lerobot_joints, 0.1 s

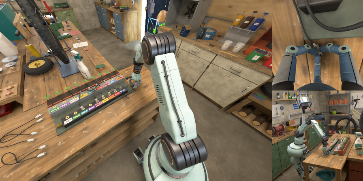R joints 21 39 88 16 57 3, 477 -147 886, -11 23 -97, 81 -54 -22, 12, tips 0 -8 127, 13 7 134, -16 9 133. Torso joints 267. Base. Camera 33 165 1510, 50 -37 -78, -60 -80 0
{"j1.pos": 21.4, "j2.pos": 38.6, "j3.pos": 88.1, "j4.pos": 15.7, "j5.pos": 57.4, "j6.pos": 3.2, "grip.pos": 8, "thumb_x.pos": 0.0, "thumb_y.pos": -8.5, "thumb_z.pos": 127.4, "index_x.pos": 12.6, "index_y.pos": 7.1, "index_z.pos": 133.9, "middle_x.pos": -16.3, "middle_y.pos": 9.2, "middle_z.pos": 132.5, "t1.pos": 267.4, "forward.pos": 0.0, "left.pos": 0.0, "turn_left.pos": 0.0}

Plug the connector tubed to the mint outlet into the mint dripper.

{"j1.pos": 21.3, "j2.pos": 39.0, "j3.pos": 88.1, "j4.pos": 15.7, "j5.pos": 57.2, "j6.pos": 3.3, "grip.pos": 0, "thumb_x.pos": 0.0, "thumb_y.pos": -13.3, "thumb_z.pos": 131.1, "index_x.pos": 5.6, "index_y.pos": 3.2, "index_z.pos": 128.9, "middle_x.pos": -11.3, "middle_y.pos": 6.2, "middle_z.pos": 129.5, "t1.pos": 267.2, "forward.pos": -0.1, "left.pos": -0.1, "turn_left.pos": 0.0}
